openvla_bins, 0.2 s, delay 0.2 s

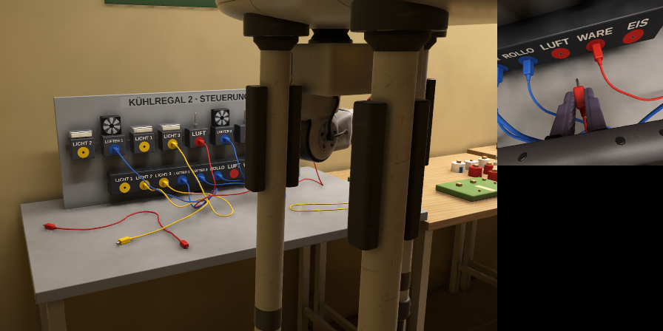R 18 13 1684, -32 60 74, 88 -10 46, 14. Base. Camera 508, 0 -97 -24

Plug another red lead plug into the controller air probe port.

114 132 136 128 128 128 0 128 128 128
